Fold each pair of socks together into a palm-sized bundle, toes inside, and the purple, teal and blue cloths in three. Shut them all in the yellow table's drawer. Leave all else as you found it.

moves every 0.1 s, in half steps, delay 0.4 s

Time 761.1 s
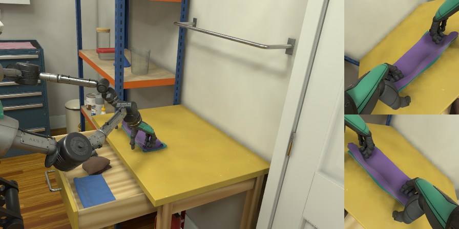C522 R479658543491600501574506566056t515512624i521582625m504583625r487582621l473585609e437617445 L454660586496600492405494469055t515488624i521418626m504417626r488418621l472416609e349598575

Rm500498500 L498502498
hold
Rm500498500 Lm500502500
R498504498m500498500
R495504497 L498502498
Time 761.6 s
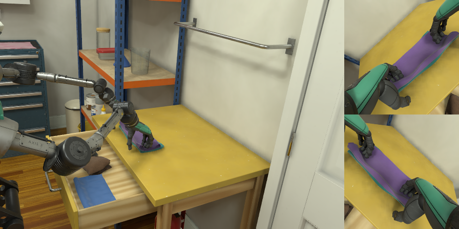C522 R477658541491600501574506566056t515512624i521582625m504583626r487582622l473585609e437619443 L451660585496600492405494469055t515488624i521418626m504417626r488418621l472416609e346598575

R491504493 L493500495
R486504490m500498500 L487500492
R480504489 L480500489m500501499
R476502487498500502500 L478502487
R476502485 L476502487
R475504484 L476500487
R475504484 L476500485
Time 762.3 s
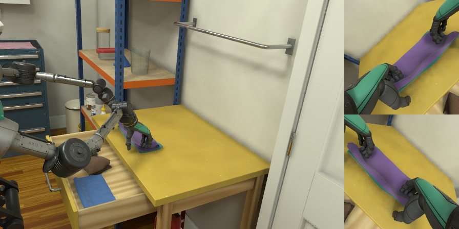C522 R475658540491600501575506566055t515512624i521582625m504582625r487582622l473585609e437620442 L450660584496600491405494469055t515488624i521418626m504418626r488418621l472416609e345598576

R473502484 L475500484
R473502484 L476500485m500500501
R474502486 L476500485e476490504
R474502486r500501499 L476500485e478488503
R475502484m499499500 L476500485
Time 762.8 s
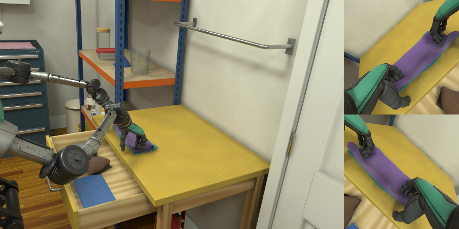C522 R469658537491600501574506566055t515512624i521582625m504581625r487582622l473585609e437623437 L444660580496600492405494469054t515488624i521418626m504419625r488418621l472416609e338598577

R475504484 L474502486
R476504485 L476502487500500500500
R476502485502500500500r500500501 L478502487500500498500
R478504487504500497500 L478504489501500496500
R478506487507500493500m501500500 L478506489503500491500
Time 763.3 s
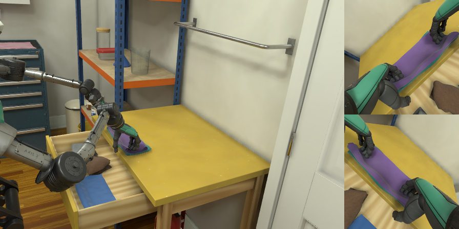C522 R463658533491600501574506566055t515512624i521582625m504581625r487583621l473585609e436626433 L437660577496600492405494469055t515488624i521418626m504418625r488418621l472416609e332596578

R480506489509500491500r500499500 L480506491504500487500m499500500
R482508489510500488500e497514468 L482508491506500483500
R484508490512500486500 L485508492506500483500
R489508492512500486500 L487508494506500483500m500501500
R491506493512500486500 L491506495505500481500
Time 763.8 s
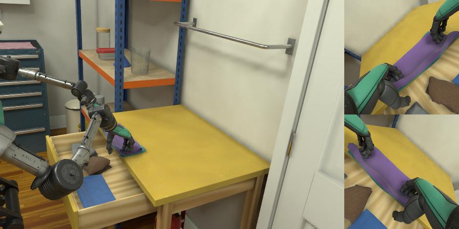C522 R457658530494600504575502567055t515512624i521582625m503581625r487583622l473585609e435630428 L432660574500600493405498469055t515488624i521418626m504418625r488418621l472416609e325594578

R493502497514500484500 L495502497505500479500
R498500498517500481500 L498500498507500477500m501501500
R500500498519500481500 L498500500508500474500m501501500
R500504498519500479500 L500502500508500472500
R500506500521500477500 L500506500510500470500
